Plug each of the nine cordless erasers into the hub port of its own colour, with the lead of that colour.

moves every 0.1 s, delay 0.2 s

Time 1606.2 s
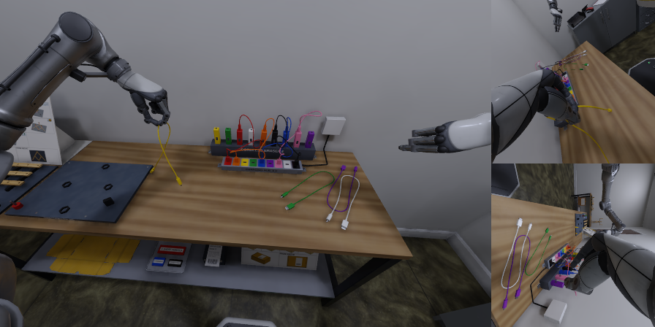C543 R612575346480567571404500472013t515530634i516572635m507547581r489543572e650523235 L436577370499600500400499503000t519454624i519442624m507452570r489455561e371559305 E504542

L539542492e513533507
L540541492e514529507
L540540492e515527507
L540540492
L541539491
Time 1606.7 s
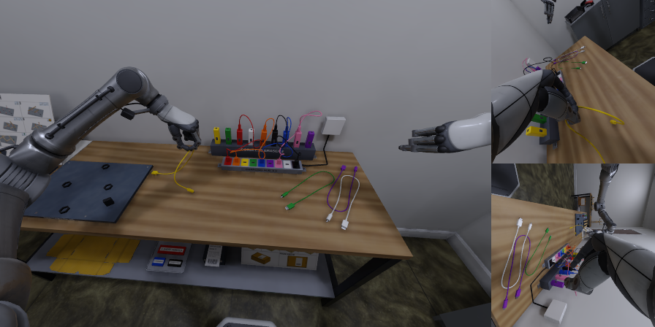C543 R612574346480567571404500473013t515530634i516572635m507547581r489543572e650523235 L456598367500600500400500503000t519454624i519442624m507452570r489455561e377573308 E504542

L542539491
L542538492
L542538492
L541538492
L542537491
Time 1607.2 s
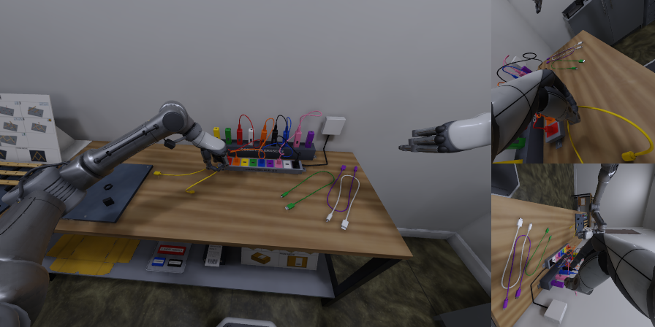C543 R612574346480567571404500473013t515530634i516572635m507547581r489543572e650523235 L478618363500600499400500503000t519454624i519442624m507452570r489455561e388587312 E504542

L541536492
L536530493
L528525494
L520518496
L514512496
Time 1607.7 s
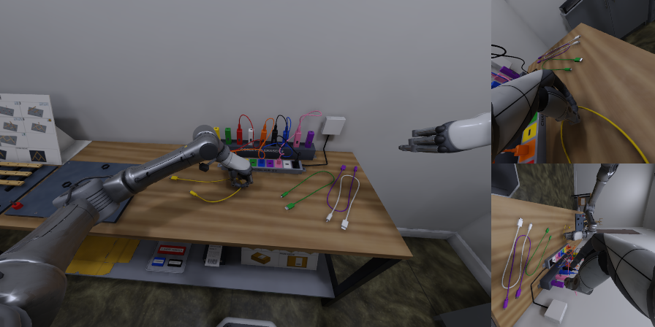C543 R612574346480567571404500473013t515530634i516572635m507547581r489543572e650523235 L497635360500600500400500503000t519454624i519442624m507452570r489455561e401598315 E504542

L507505498
hold
hold
L499499499
hold
